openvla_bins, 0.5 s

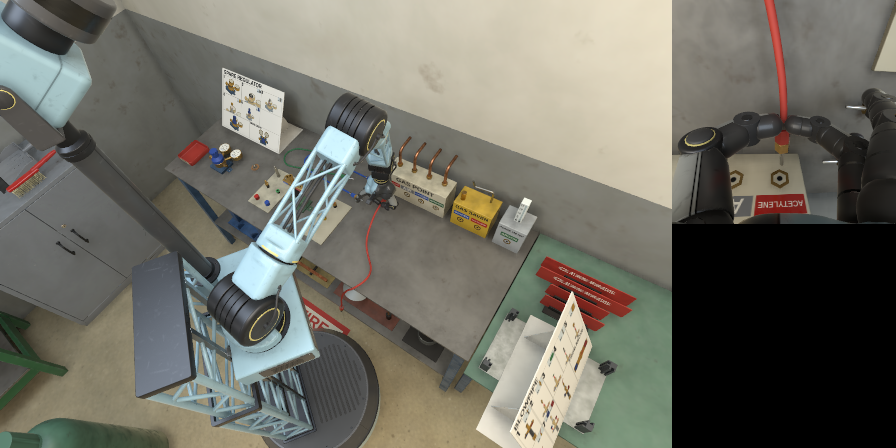R 185 -81 1569, 9 50 86, -80 -47 36, 1, tips 0 -14 159, 30 95 176, 0 11 161, -30 94 176. Base. Camera 1344, -15 -53 -84

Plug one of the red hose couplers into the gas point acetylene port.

128 128 128 128 128 128 0 128 128 128 128 128 128 128 128 128 128 128 128 128 128 128
